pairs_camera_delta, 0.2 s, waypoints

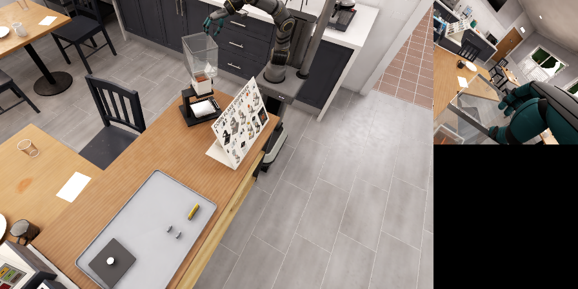R -24 -517 1106, -31 64 70, -91 1 -41, 28, tips 13 19 104, 20 59 105, 5 59 105. Base. Camera 1991, 2 -57 -82

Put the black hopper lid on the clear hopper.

position x=+19 y=+13 z=-14 rotation rx=+0.4 ry=-0.5 rz=-0.2 grip=+17 thumb thumb_x=+0 thumb_y=-10 thumb_z=+0 index index_x=+0 index_y=+10 index_z=+0 middle middle_x=+0 middle_y=+11 middle_z=+0
